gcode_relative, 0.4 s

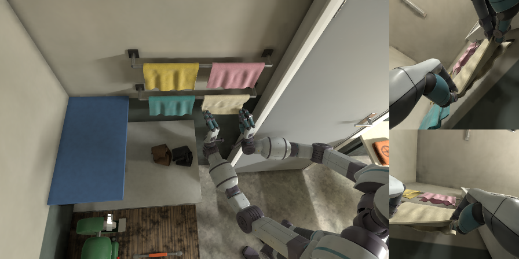R 757 -180 1140, 84 -24 48, -46 13 88, 0, tips 20 47 154, 27 65 155, 6 62 153. L 887 -34 1130, 84 -30 46, 43 -16 -89, 0, tips 16 -45 153, 26 -63 155, 5 -61 155. Base. Camera 499 587 2227, 29 -40 -87, -71 -70 8

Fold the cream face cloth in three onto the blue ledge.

T1 G91 G1 X-19.5 Y19.3 Z20.2 A0.0 B0.0 C0.0 S0.5
T2 G91 G1 X-23.0 Y19.2 Z20.2
